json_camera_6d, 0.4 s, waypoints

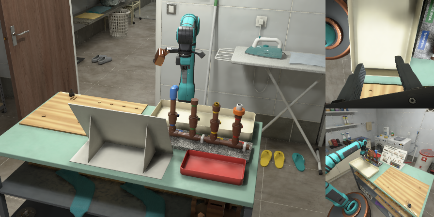R 108 -151 1869, -1 89 46, 1 46 -89, 52. Base. Camera 1811, 2 -89 -46
{"arm": {"position": [0.108, -0.151, 1.869], "rotation": [1.000, 0.006, 0.010, 0.006, 0.456, -0.890], "gripper": 0.052}, "base": [0.000, 0.000, 0.000]}

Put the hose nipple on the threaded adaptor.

{"arm": {"position": [-0.003, -0.197, 1.997], "rotation": [0.932, -0.148, 0.330, 0.361, 0.430, -0.828], "gripper": 0.052}, "base": [0.000, 0.000, 0.000]}
